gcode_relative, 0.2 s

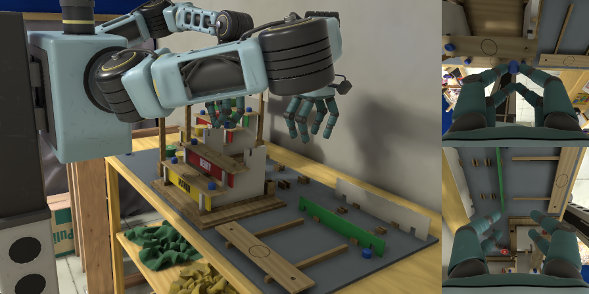R 463 -272 240, 0 0 -100, -100 1 0, 46, tips 19 -31 131, 19 31 131, -19 31 131, -19 -31 131. L 347 -99 237, -9 2 -100, 1 -100 -2, 14, tips 18 12 130, 19 -18 131, -19 -5 130, -19 6 130. Base. Camera -164 -862 477, 53 79 -31, 84 -55 3

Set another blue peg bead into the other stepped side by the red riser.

T1 G91 G1 X0.0 Y0.0 Z0.0 A0.0 B0.0 C0.0 S45.8
T2 G91 G1 X-0.2 Y-11.7 Z-37.5 A-0.4 B0.1 C-0.7 S0.0
